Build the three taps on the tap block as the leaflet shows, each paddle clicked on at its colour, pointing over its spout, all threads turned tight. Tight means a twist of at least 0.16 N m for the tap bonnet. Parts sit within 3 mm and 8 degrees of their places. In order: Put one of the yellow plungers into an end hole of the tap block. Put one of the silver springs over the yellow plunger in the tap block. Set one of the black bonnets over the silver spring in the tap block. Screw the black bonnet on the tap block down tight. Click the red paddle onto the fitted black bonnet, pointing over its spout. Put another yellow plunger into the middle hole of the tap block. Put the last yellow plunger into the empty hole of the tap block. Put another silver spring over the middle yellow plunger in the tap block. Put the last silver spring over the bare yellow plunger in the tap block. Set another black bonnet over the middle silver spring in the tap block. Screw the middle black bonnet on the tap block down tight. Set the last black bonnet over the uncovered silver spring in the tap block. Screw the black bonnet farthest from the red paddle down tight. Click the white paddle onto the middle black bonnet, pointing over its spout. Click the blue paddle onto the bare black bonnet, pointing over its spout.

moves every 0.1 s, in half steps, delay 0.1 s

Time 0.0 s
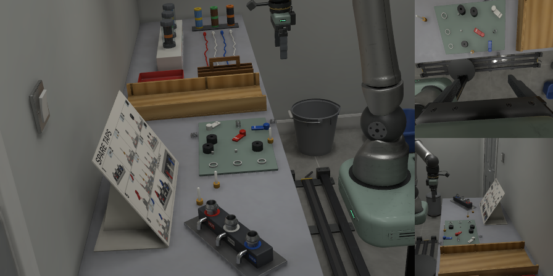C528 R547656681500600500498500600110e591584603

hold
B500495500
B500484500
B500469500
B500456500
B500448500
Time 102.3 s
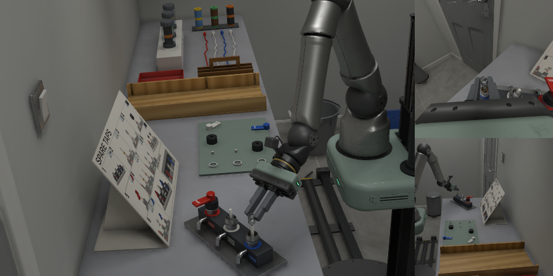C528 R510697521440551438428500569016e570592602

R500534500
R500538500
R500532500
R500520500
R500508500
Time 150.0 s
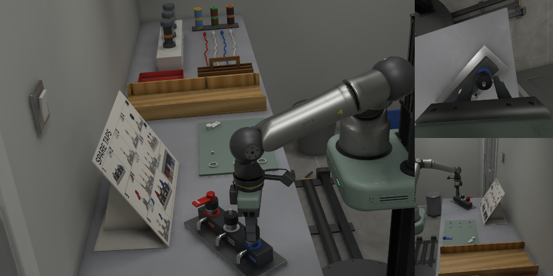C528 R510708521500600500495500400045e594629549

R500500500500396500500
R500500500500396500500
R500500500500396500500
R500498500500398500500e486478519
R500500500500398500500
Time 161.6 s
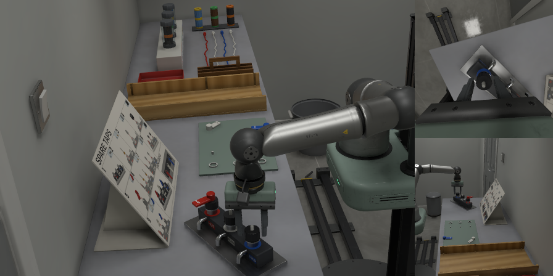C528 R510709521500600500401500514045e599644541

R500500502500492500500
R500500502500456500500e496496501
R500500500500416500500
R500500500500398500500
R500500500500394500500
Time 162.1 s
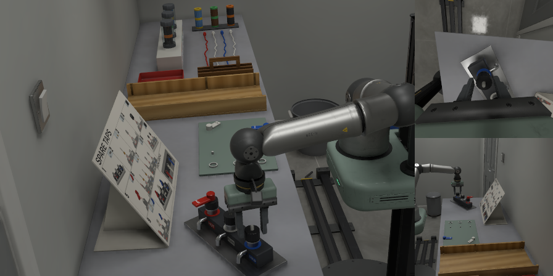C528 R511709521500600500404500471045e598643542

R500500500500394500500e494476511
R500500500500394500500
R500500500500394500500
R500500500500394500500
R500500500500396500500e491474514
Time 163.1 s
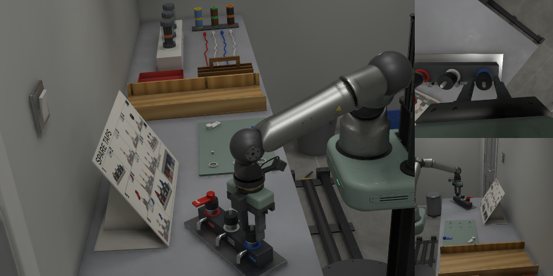C528 R510709521500600500569500428045e593627550

R500500500500394500500
R498500500500394500500
R500500500500394500500
R500498500500396500500
R500500500500396500500e483480518
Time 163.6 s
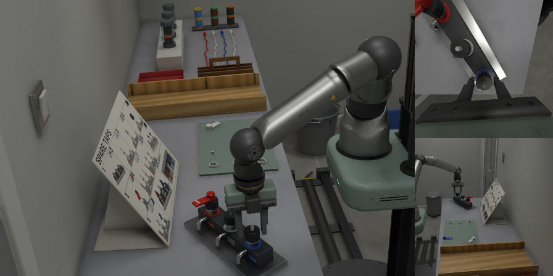C528 R511709521500600500598500522045e588619556

R500500500500398500500
R502500500500408500500
R500498500500426500500
R500500500500458500500
hold
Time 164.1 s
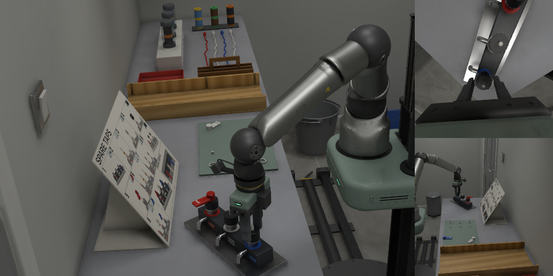C528 R511709521500600500550500587045e583614562

hold
R500500500500500500483
hold
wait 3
R500500500500502500490
hold
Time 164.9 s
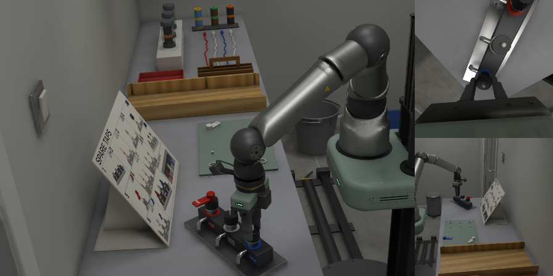C528 R510709521500600500548500588035e583614562

hold
R500500500500546500500
R500500500500592500500
R500500500500606500500e523526473
R500500500500606500500
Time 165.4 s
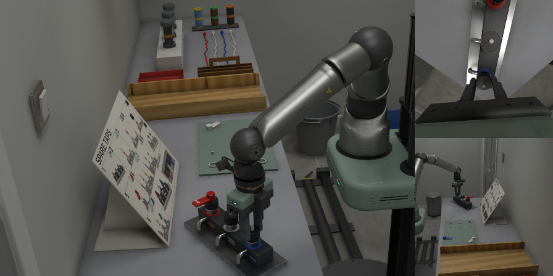C528 R510709521500600500575500566035e584616560

R500500500500606500500
R500500500500608500500
R500500500500608500500
R500500500500606500500e519530476
R500500500500608500500
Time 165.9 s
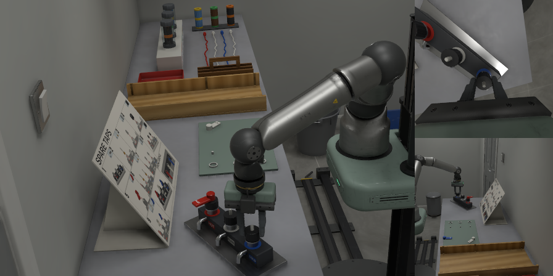C528 R510709521500600500595500469035e590622554

R500500500500608500500
R500500500500606500500
R500500500500606500500
R500500500500608500500e512534479
R500500500500608500500
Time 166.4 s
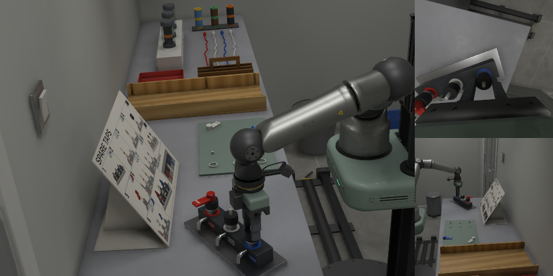C528 R510709521500600500522500402035e594630548

R500500500500608500500
R500500500500608500500
R500500500500608500500
R500500500500606500500e507532486
R500500500500606500500
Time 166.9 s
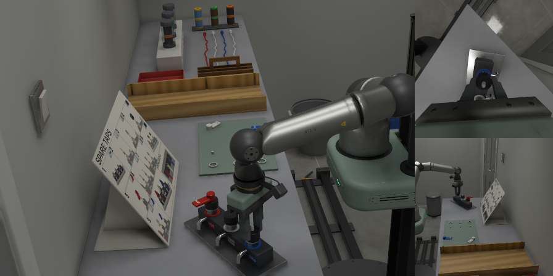C528 R510709521500600500427500432035e597638544

R500500500500604500500
R500500500500586500500
R500500500500560500510
R500500500500532500500
hold
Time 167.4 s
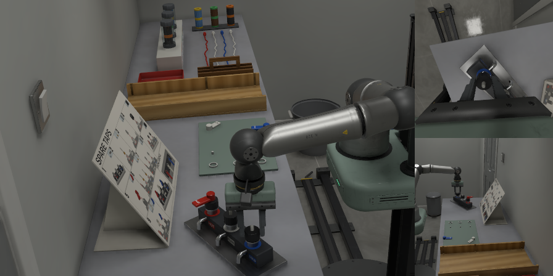C528 R510709521500600500401500510043e598645541

R500500500500502500500
R500500502500492500500
R500500502500454500500e498496500
R500500500500414500500
R500500500500398500500
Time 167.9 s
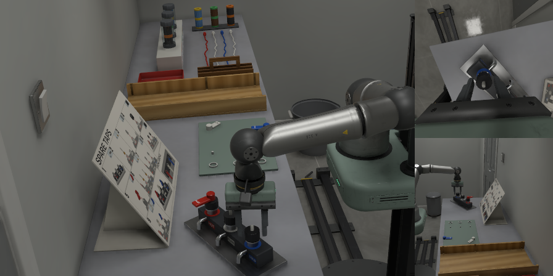C528 R511709521500600500400500500045e599644541

R500500500500396500500
R500500500500394500500
R500500500500394500500e494478511
R500500500500394500500
R500500498500396500500
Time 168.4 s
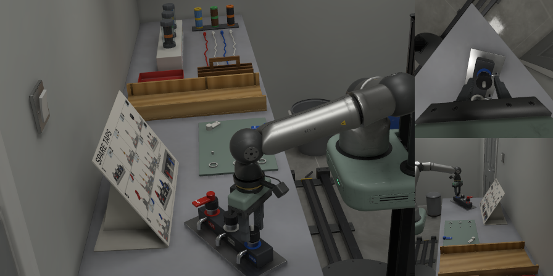C528 R510709521500600500447500415045e597637544

R498498500500396500500
R500500500500394500500
R500500500498394500500e491474514
R500500500498396500500
R500500500500396500500
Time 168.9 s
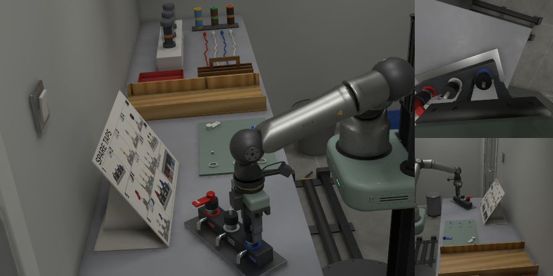C528 R510709521500600500544500410045e594629549

R500500500500394500500
R500500500500394500500
R500500502500396500500
R500498500500396500500e486478519
R500498500500394500500
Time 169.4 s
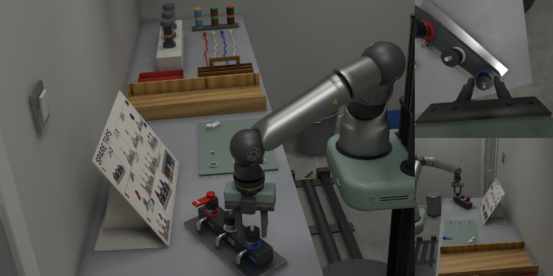C528 R511710521500600500600500490045e589621555

R500500500500394500500
R498500500500398500500
R500500500500410500500
R502500500500426500500
R500500500500458498500
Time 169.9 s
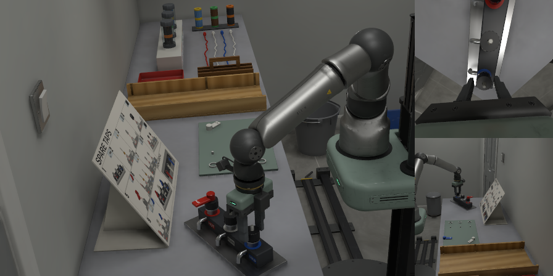C528 R510709521500600500564500577045e584615561

hold
R500500500500498500500
R502500500500500500460
R500500500500502500460e505504495
R500502500500502500465
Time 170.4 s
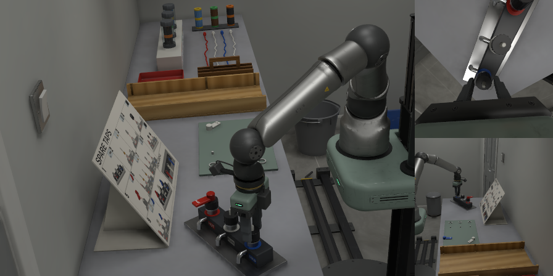C528 R511709521500600500548500588035e582614562

R500502500500500500500
hold
hold
R500502500500542500500
R500502500500584500500
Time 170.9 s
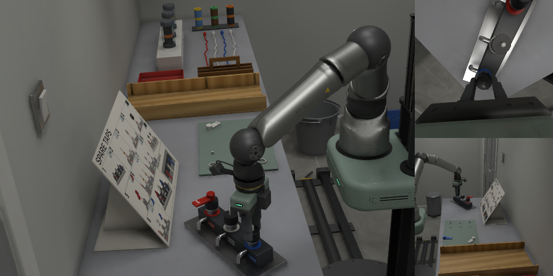C528 R510709521500600500553500585035e583615561

R500502500500598500500
R500502500500600500500
R500502500500600500500e523526475
R500502500500600500500
R500502500500600500500
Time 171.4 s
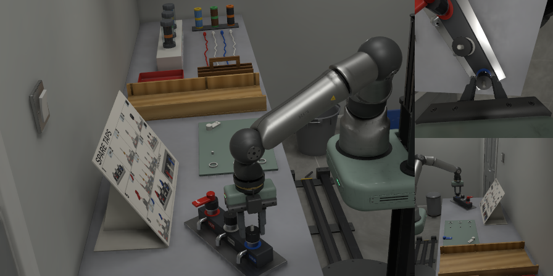C528 R510709521500600500600500508035e588620556

R500502500502600500500
R500502500502598500500
R500502500500598500500
R500502500500600500500e518530478
R500502500500600500500
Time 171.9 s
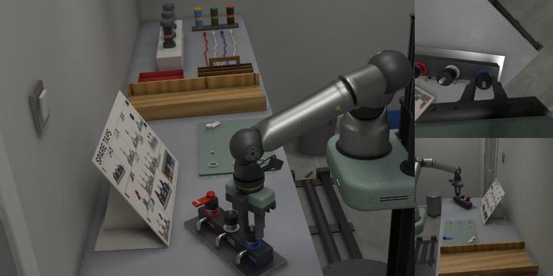C528 R510709521500600500564500423035e592626551

R500502500500598500500
R500502500500598500500
R500502500500598500500
R500502500502598500500e511532483
R500502500500598500500
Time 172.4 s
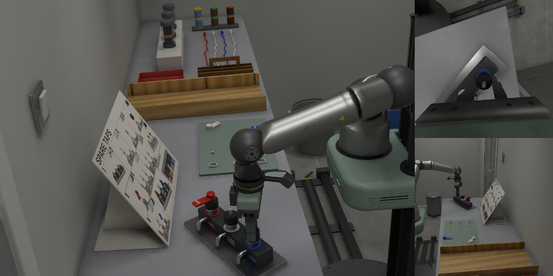C528 R510709521500600500474500403035e596634546

R500502500500600500500
R500502500502600500500
R500502500500598500500e505530487
R500502500500598500500
R500502500500596500500
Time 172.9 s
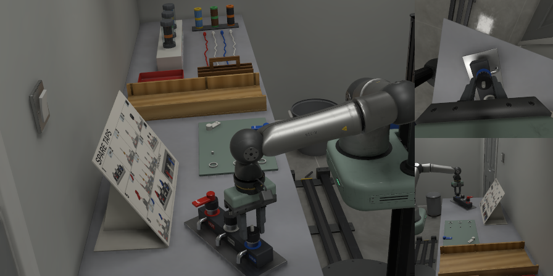C528 R510710521500600500406500466035e598641542

R500502500500578500500
R500502500500556500500
R500502500500536500500
R500502502500526498500
R500502500500520498500e499512496
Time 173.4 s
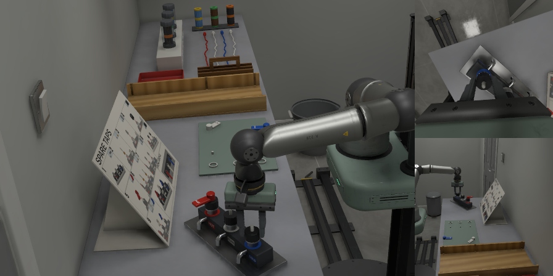C528 R510710521500600500402500520036e599645541

R500500500500518500500
R500500500500518500500
R500500500500520500500
R500500500500520500500
R500500500500518500500
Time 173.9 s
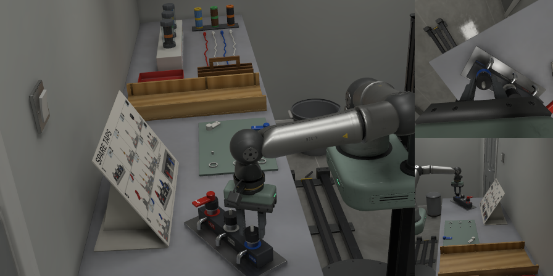C528 R510710521500600500407500536035e599647540

R500500502500518500500
R500500500500518500500
R500500500502518500500
R500500500502518500500
R500500500500512500500
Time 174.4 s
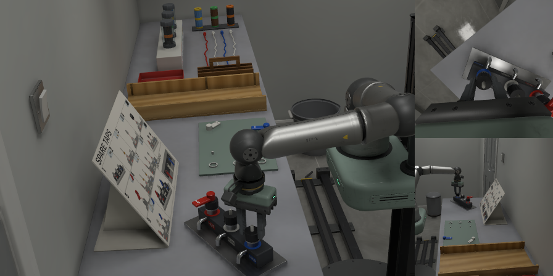C528 R510710521500600500413500549035e599648540

hold
hold
R500500500500504500511
hold
hold
hold
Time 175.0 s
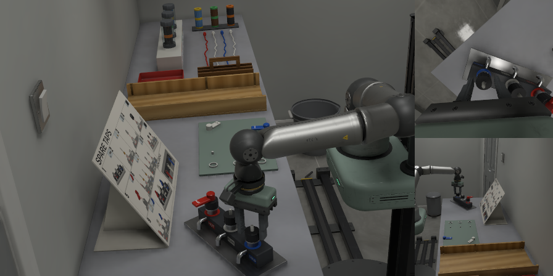C528 R510710521500600500415500552046e599648540

hold
hold
R500482500
R499462506500500500490
R496442531
R492434561
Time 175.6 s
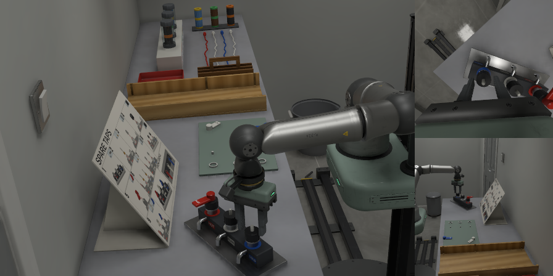C528 R510705522500600500415500553036e599646540

R486458591500502500500e497470513
R484492611500504500500e491482508
R484510620e485486507
R482512622500502500500
R482514620502504500500
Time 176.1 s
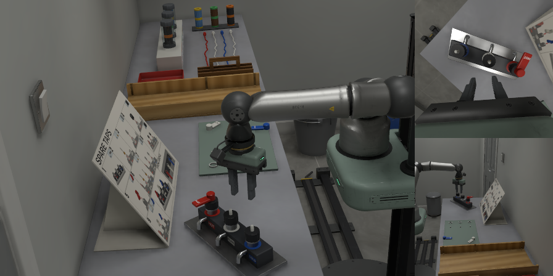C528 R507697547500600499416500554036e597638544

R484514620
R484514620500502500500
R484514620500502500500e446490515
R482514620502504500500e440494516
R482514620e433492522
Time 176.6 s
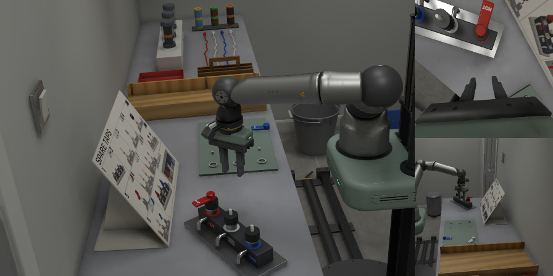C528 R502701581500600499418501557036e585633548

R482514622500502502500e428488529
R484514620500504502500e423492534
R484514620
R482514620502502500500
R484514620502504500500
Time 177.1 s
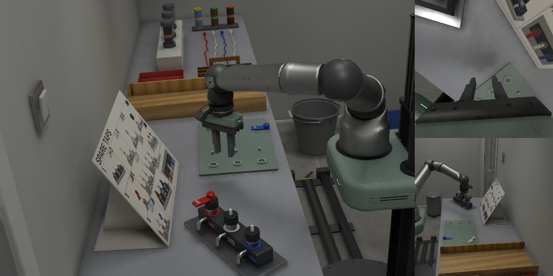C528 R497706615500600499419500559036e564630557

R484514620
R482514620500502500500e416504568
R482512620500504500500e417508574
R484514620e422510579
R484514620500502502500e427512584
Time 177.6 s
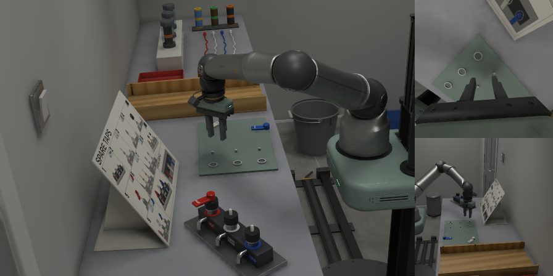C528 R492709649501600500421501561036e540630576

R482514620500504502500
R483514618
R485514613502502500500
R486516603502504500500
R489518584
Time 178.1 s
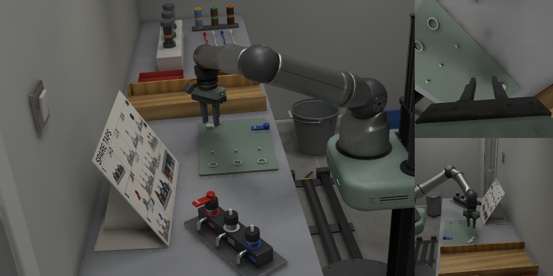C528 R487713682500600500423501563036e522634601

R491520563
R493520536
R497520515
R499512504
R500504502
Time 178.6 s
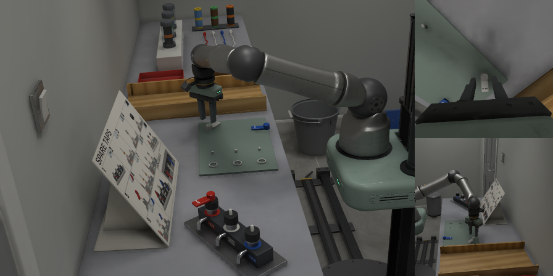C528 R485719697500600500423500564036e516639615

hold
hold
R502514500e496512499
R502526502500502500500e492520500
R500528502
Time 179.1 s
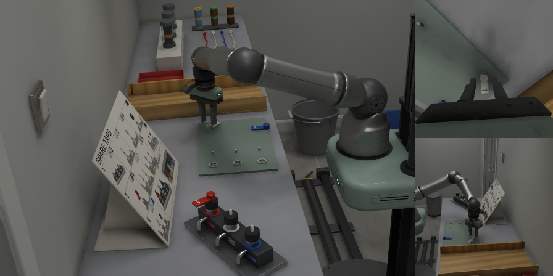C528 R486722697500600500424500564036e516640615

R500522502500502500500
R500512500
hold
hold
R500500500500500500464
hold
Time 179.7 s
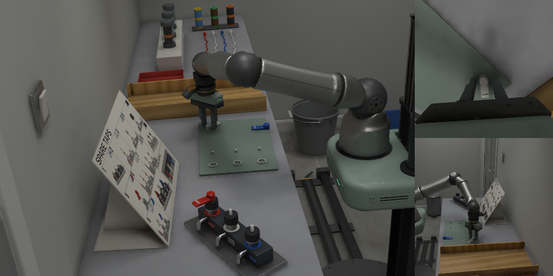C528 R486726697500600500424500565036e515643615

hold
hold
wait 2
R500482498
R500466492500498500500
R504460469500484500500
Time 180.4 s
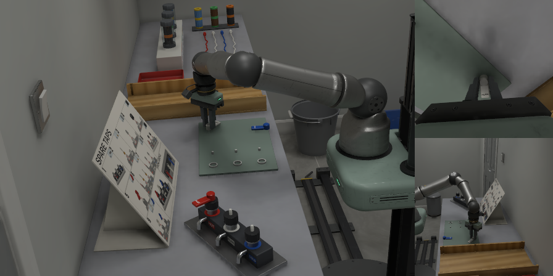C528 R486724697500600500424500565021e515642615

R506464440500468500500
R506470411500454500500
R508478392500444500500
R511482383500440500500e558462415
R511482383500438498500
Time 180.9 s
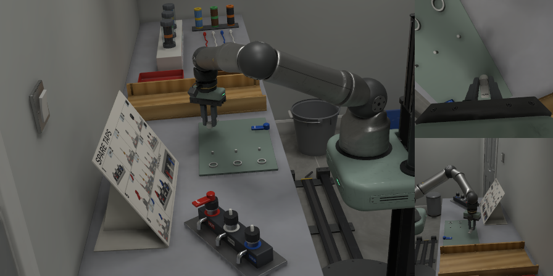C528 R487715678500600500407499536021e525631600

R509482384500438498500
R508482382500440500500
R510484381500440500500
R510484381500438498500e575470450
R508482382498438498500e575474456
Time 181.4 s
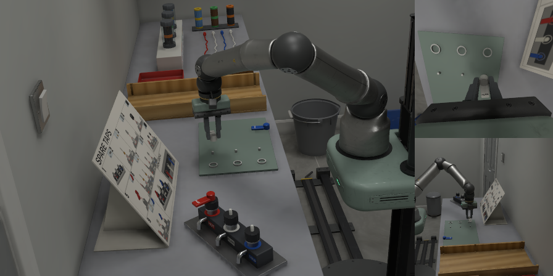C528 R490710645500600501403500477021e545620580

R508482382498440500500
R511482383500440500500
R509482384500440500500
R508482382500438500500
R510482381500438500500
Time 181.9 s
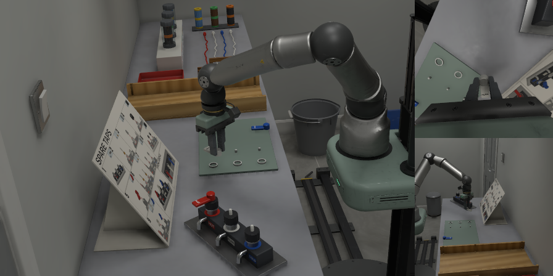C528 R493705612500600500432500426021e566613570

R508482382498440500500
R508484382498440498500e541492490
R509482384500438498500e534498489
R510482381500438500500e529498492
R508482382498440500500e523498493
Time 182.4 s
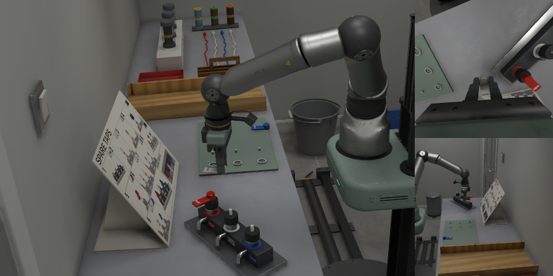C528 R495700579500600500486500401021e580610567

R509484384498440500500
R508486392500440500500
R509490402500444500500
R506498421498456500500
R504504440498470500500
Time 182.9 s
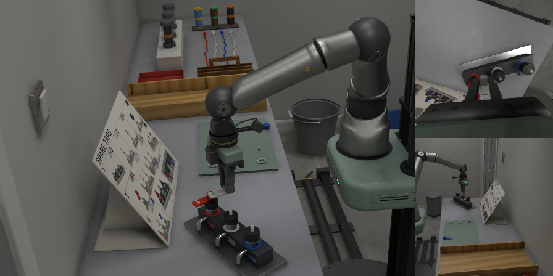C528 R498696548500600501543501410021e583611565

R503510465500486500500
R501516484500496500500
R499512494
R500506500
R500504500
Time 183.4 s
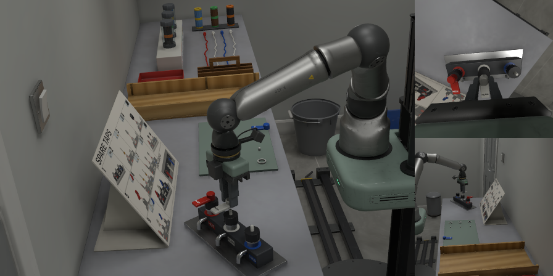C528 R499699539500600500556500417021e582614562

hold
hold
hold
R500510500
R500522500
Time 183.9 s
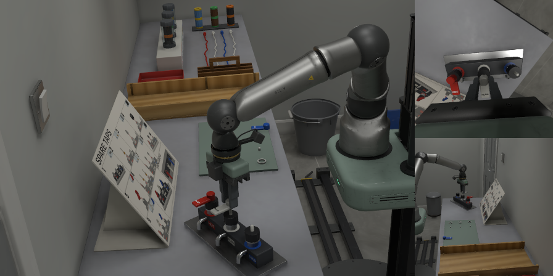C528 R499699539500600500555500417021e582614562

R500528500500498500500
R500528500
R500526500
R500526502
R502532502
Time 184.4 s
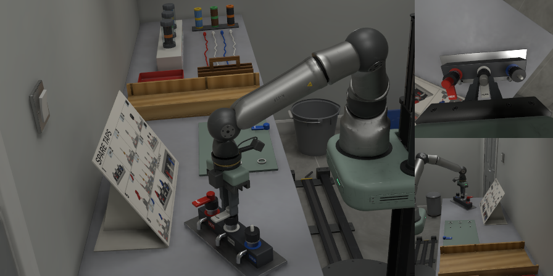C528 R499704539499600499556500417021e581616561

R502536502
R502536502
hold
hold
R502518502
R502510502
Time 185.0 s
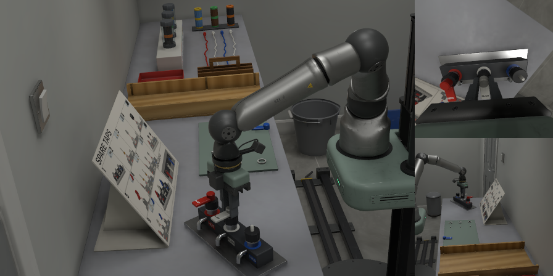C528 R499706539499600499556500417022e581616561

R502502502
R502498502
R502496502
hold
hold
R500500500500500500500
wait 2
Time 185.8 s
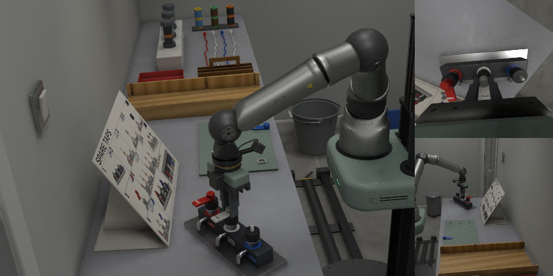C528 R499706539499600499556500417021e581616561

hold
R500500500500500500513
hold
hold
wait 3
R502480502502498498500
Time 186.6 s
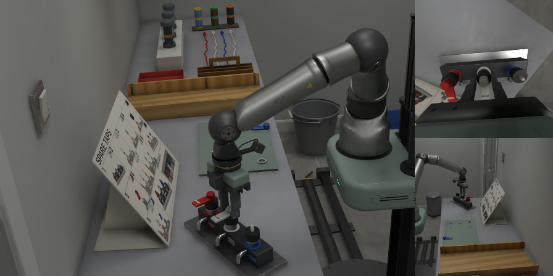C528 R499706539499600499556500417034e581616561

R503460505502500498500
R504448522500510500500
R508448541500524500500
R516466568500548500500
R520492590500570500500
